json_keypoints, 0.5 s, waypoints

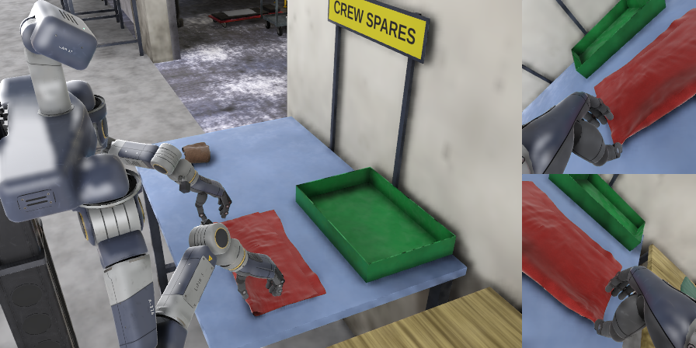R 379 -184 857, 0 0 -100, 100 4 0, 50, tips 15 14 124, 21 79 125, 4 79 125, -12 80 122, -27 82 109. L 385 159 857, 0 0 -100, -100 9 0, 41, tips 15 -19 124, 21 -75 125, 4 -75 125, -13 -76 122, -27 -78 109. Base. Camera 42 -1022 1724, 33 79 -51, 91 -40 -2
{"right": {"points": [379.0, -184.1, 977.1, 344.0, -185.4, 857.1, 414.0, -182.8, 857.1], "thumb": [14.9, 14.4, 124.3], "index": [20.8, 79.3, 125.5], "middle": [3.9, 79.5, 125.4], "ring": [-12.2, 79.8, 121.9], "little": [-27.4, 82.2, 109.5]}, "left": {"points": [384.8, 159.5, 977.4, 354.5, 162.0, 857.4, 415.5, 156.2, 857.5], "thumb": [14.6, -18.6, 124.3], "index": [21.1, -74.8, 125.2], "middle": [3.7, -74.9, 125.4], "ring": [-12.8, -75.7, 121.6], "little": [-27.2, -77.7, 109.0]}, "base": [0.0, 0.0, 0.000]}

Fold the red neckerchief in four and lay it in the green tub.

{"right": {"points": [408.1, -184.5, 1026.5, 375.6, -198.1, 906.5, 441.3, -171.0, 906.6], "thumb": [15.0, 13.3, 124.3], "index": [20.8, 80.0, 125.4], "middle": [4.0, 80.1, 125.3], "ring": [-12.1, 79.9, 121.9], "little": [-27.3, 82.6, 109.4]}, "left": {"points": [393.9, 158.9, 1026.8, 366.4, 172.1, 906.7, 422.2, 145.4, 907.0], "thumb": [14.7, -18.1, 124.3], "index": [21.1, -75.1, 125.2], "middle": [3.7, -75.1, 125.3], "ring": [-12.8, -75.9, 121.6], "little": [-27.1, -78.0, 109.0]}, "base": [0.0, 0.1, 0.000]}
